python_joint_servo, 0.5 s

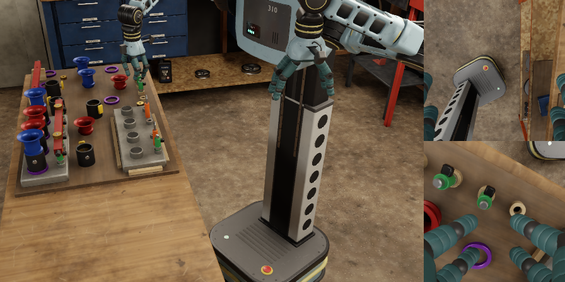R joints 55 103 -74 120 -93 70 107, 328 -441 964, 0 0 -100, -3 100 0, 29, tips 19 -23 131, 19 22 131, -19 23 131, -19 -23 131. L joints 129 82 -99 117 -70 114 9, 355 352 1211, 0 0 -100, 87 -50 0, 112, tips 19 66 131, 19 -66 131, -19 -66 131, -19 66 131. Torso joints 773. Base. Camera 1156 972 1702, -55 -64 -54, -76 65 1
right.servo_j([0.960, 1.792, -1.290, 2.101, -1.619, 1.230, 1.875])
right.gripper.move(0.029)
right.move_thumb(0.019, -0.023, 0.131)
right.move_index(0.019, 0.022, 0.131)
right.move_middle(-0.019, 0.023, 0.131)
right.move_ring(-0.019, -0.023, 0.131)
left.servo_j([2.260, 1.436, -1.729, 2.047, -1.229, 1.984, 0.156])
left.gripper.move(0.112)
left.move_thumb(0.019, 0.066, 0.131)
left.move_index(0.019, -0.066, 0.131)
left.move_middle(-0.019, -0.066, 0.131)
left.move_ring(-0.019, 0.066, 0.131)
torso.move(0.773)
base.move(0.000, 0.000, 0.000)

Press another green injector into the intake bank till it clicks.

right.servo_j([0.945, 1.816, -1.310, 2.081, -1.617, 1.197, 1.836])
right.move_thumb(0.019, -0.022, 0.131)
right.move_index(0.019, 0.023, 0.131)
